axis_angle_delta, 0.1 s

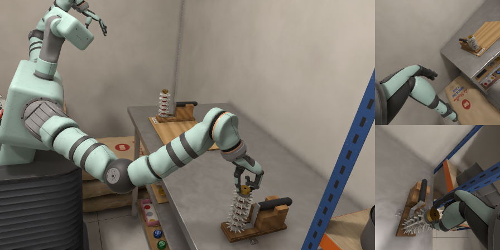R 599 -607 162, 0 0 -100, 86 -51 0, 9, tips 5 24 104, 20 54 105, 5 37 59. L 330 453 374, 0 0 -100, -100 0 0, 81, tips 13 10 103, 18 -89 104, 3 -89 105. Base. Camera 175 -1086 619, 39 82 -43, 92 -38 11

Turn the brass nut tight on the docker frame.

right position: 0.0 0.0 0.0; gripper: 0.0; thumb: 1.1 0.9 -0.3; index: -0.6 -0.8 -0.3; middle: 0.0 0.0 -0.1
left position: 0.0 0.0 0.0
base: 0.0 0.0 0.0
